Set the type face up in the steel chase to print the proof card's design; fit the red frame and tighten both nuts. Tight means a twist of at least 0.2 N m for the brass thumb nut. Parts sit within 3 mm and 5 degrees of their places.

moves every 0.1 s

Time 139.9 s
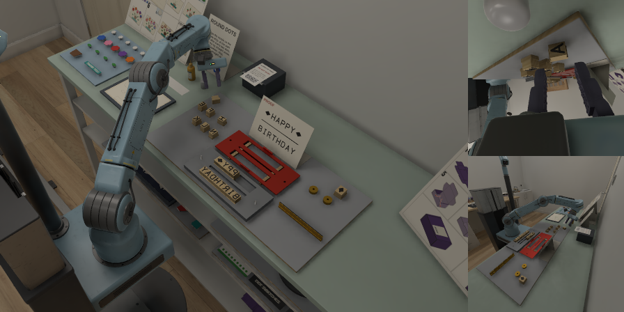C549 R476763561516577438597500525034e436717517

hold
hold
R500500500
R500500499
R503503495500501499500
R505506491500503499500
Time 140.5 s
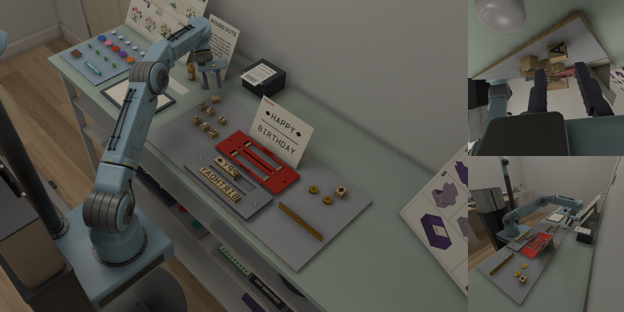C549 R477764559516577438597500524034e436717517

R504509492
R502511497
R501512496
R503512492
R503509493
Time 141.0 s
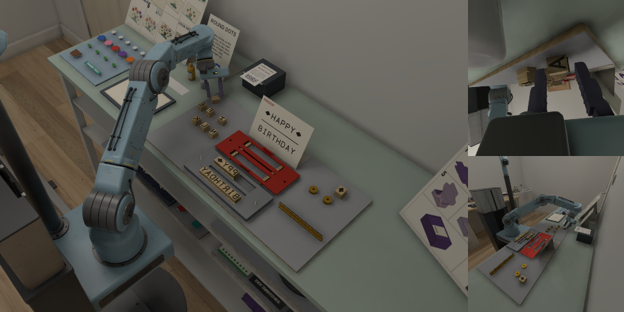C549 R479770556515577437598499522034e437715516

R503505496500500500478
R502502498
hold
hold
hold
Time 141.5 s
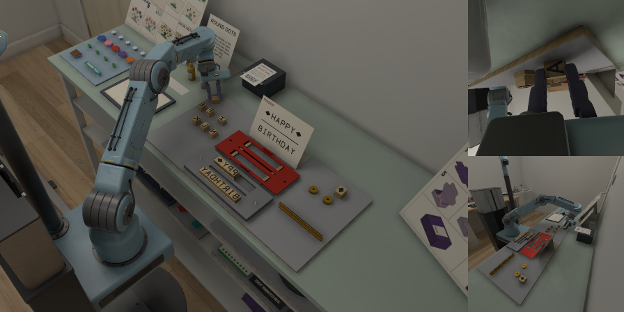C549 R479771555515577437597500522023e437714515

hold
hold
R500492500501500500500
R500483501504500501500
R500480502513500503500
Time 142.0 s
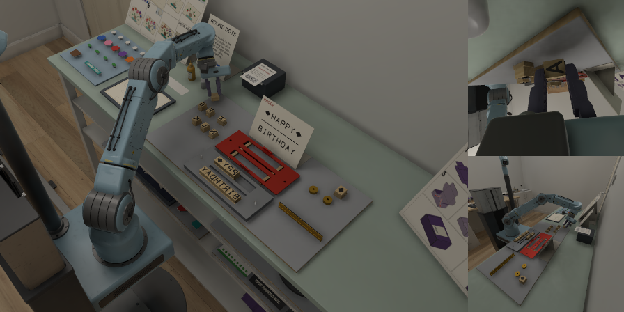C549 R479766555514580441597500522022e437712514

R500483503521500505500
R499484502527500506500
R499484502530500507500
R500486499532500507500
R502490495531500507500
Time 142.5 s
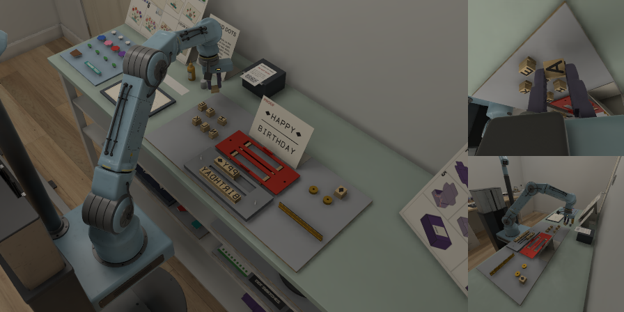C549 R479759556503599489597500523022e440689494

R502499493529501507500
R501508494529500507500
R500514498528500506500
R501514500525500506500
R501515501518500504500
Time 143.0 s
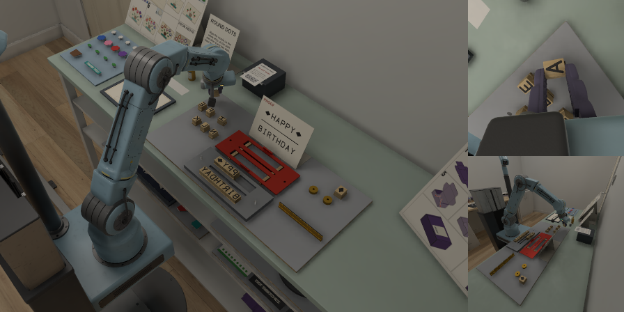C549 R480763554491592537598500522022e447677474

R501516500510500502500
R499514500504500501500
R500510500
hold
R500502500
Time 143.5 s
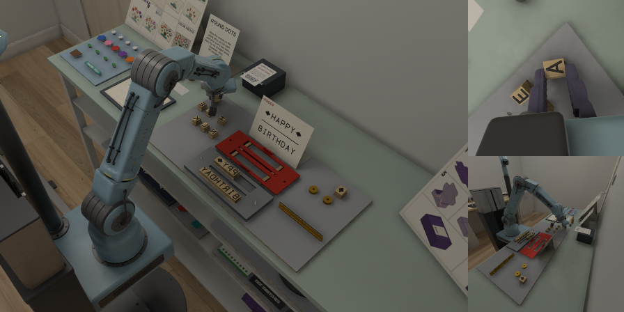C549 R480768554490590543598500522022e451678472

hold
hold
R500500500500500500511
hold
hold
hold
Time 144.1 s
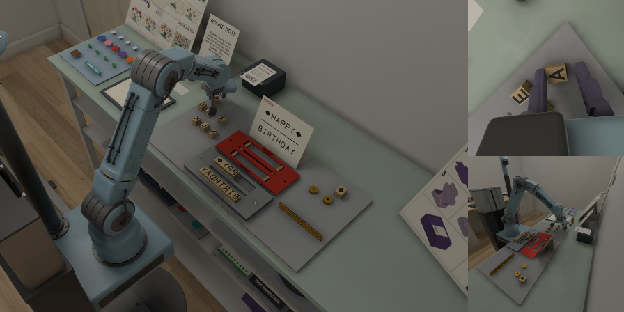C549 R480769554490590543598500522034e451678473

hold
R499499499
R498497498
R498492497
R500486496
R501485495496500499500
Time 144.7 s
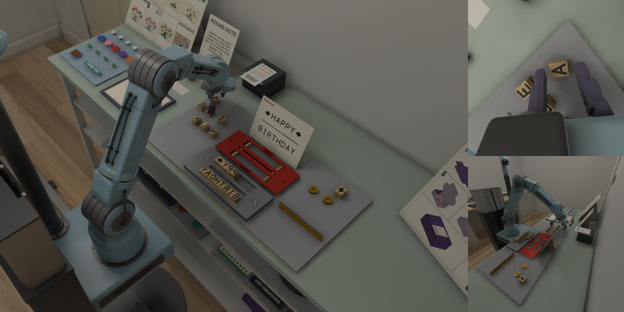C549 R479765553490590543598500522034e449676471

R501491496490500498500
R500495499482499496500
R500496501474499494500
R499497502474500494500
R499499502481501495500e489514527
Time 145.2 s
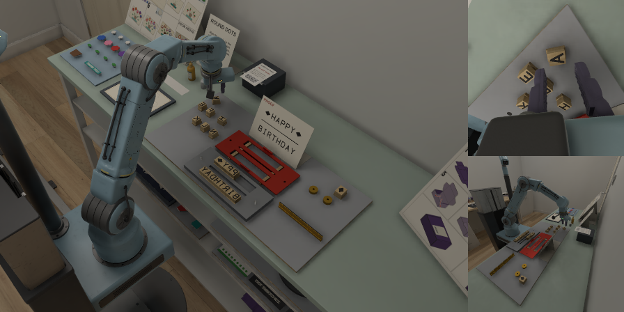C549 R479762552497599510597500522034e443680481

R500499500489501497500
R500500501495500499500
R501500500
hold
hold
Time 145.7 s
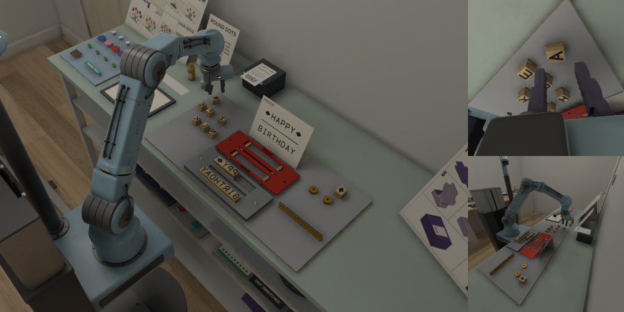C549 R479761552500600500598500522034e441682486

R500510500
R499519501
R499520501
R500515501
R502511500
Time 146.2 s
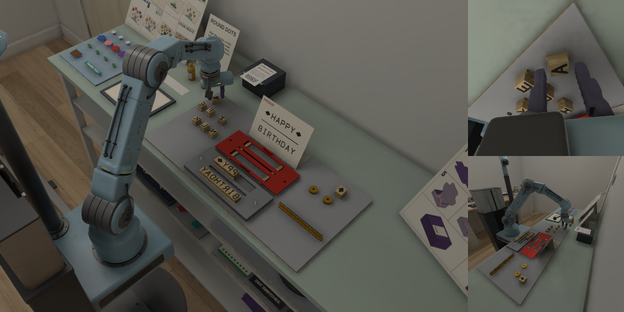C549 R479769553500600500598500522034e442684488

R502507500500500500482
hold
hold
hold
hold
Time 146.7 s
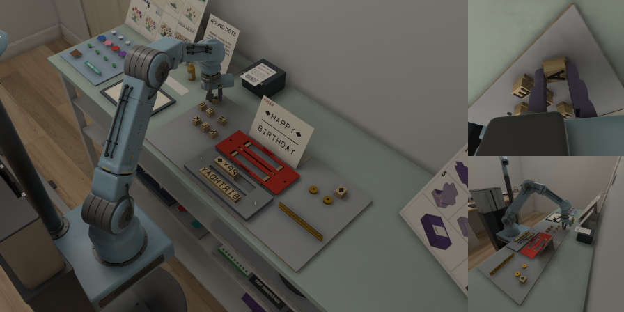C549 R480771553500600500598500522023e443685488

hold
R501498500
R500488500500501500490
R500477498500504500500
R502469487500516500500
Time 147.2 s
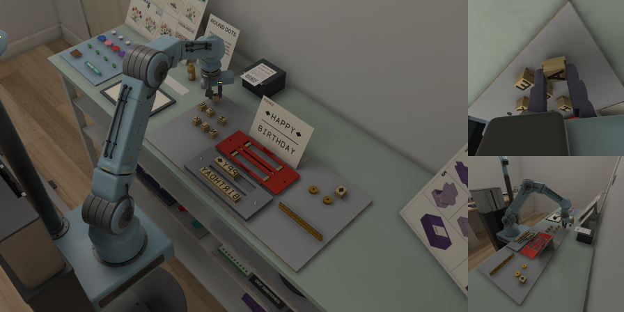C549 R480765552500600500598500519022e442683487

R505468475500530501500
R507475460501539501500
R508487449500543500500
R509495444500544500500
R510500444500543500500
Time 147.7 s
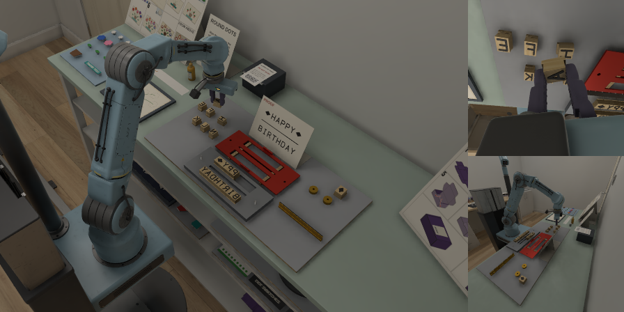C549 R483755531500600501587500451022e435672472

R512502443499544501500
R513501443499544501500
R515501443500544500500
R517501445500543500500
R519502445499543500500
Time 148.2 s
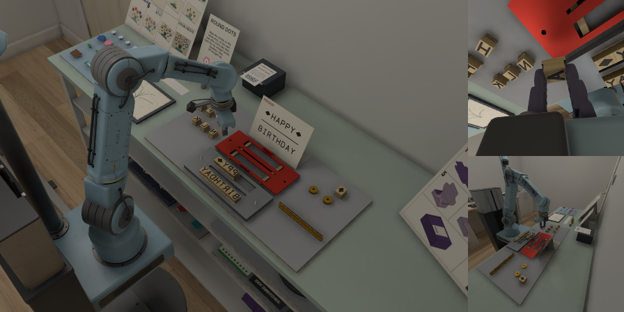C549 R491755500500600501522501402022e432666458

R521502447499543500500e500496490
R522501447500543500500e502498493
R523502448500543500500
R522503453500539500500
R518506460500533500500
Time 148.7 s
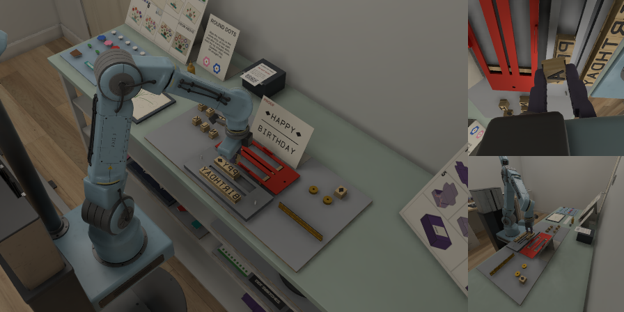C549 R503757472500600500446500416022e434665454

R512509473500522500500
R507511484500513500500
R503507494499506500500
R501502498
hold
